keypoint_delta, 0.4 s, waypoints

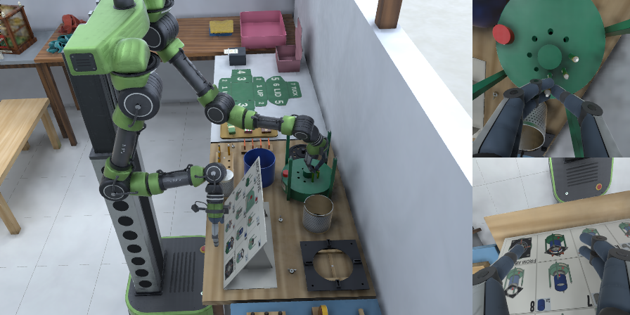R -111 1188 978, 0 100 0, 6 0 100, 87, tips 0 -53 146, 12 52 147, -12 52 147. L 289 1184 1303, -1 100 -2, 96 1 27, 0, tips 0 7 145, 12 -5 146, -12 -8 147. Base. Camera 1327, -2 65 76, 100 4 0

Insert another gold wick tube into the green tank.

R500500500499500496500500505t500500500i500501500m500501500 L500506499505499502496499500t500498499i500500500m500503499 B500500500
